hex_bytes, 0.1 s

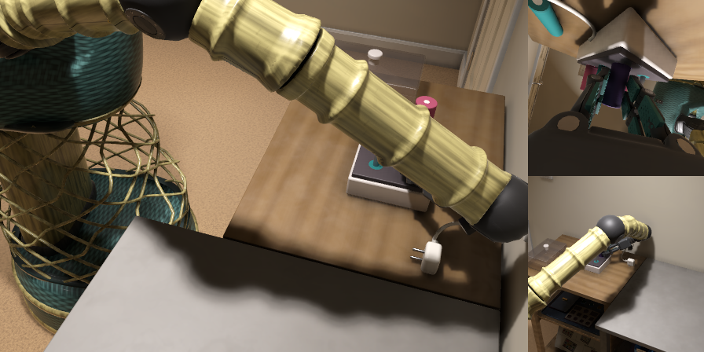R 264 609 704, -19 42 89, -98 0 -21, 30. Camera 700, 1 68 74, 100 -2 0

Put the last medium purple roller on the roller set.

8008017FF800800800983
